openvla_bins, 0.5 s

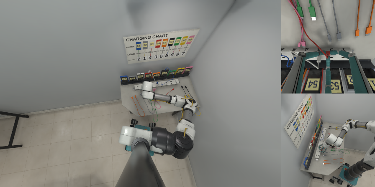R 40 -59 1122, -5 -1 100, -93 -37 -5, 12, tips 0 -15 199, 12 8 199, -7 5 198. Base. Camera 1081, 0 -36 -93

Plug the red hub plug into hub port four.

128 125 129 138 126 129 0 128 128 128 128 128 128 128 128 128 128 128 128
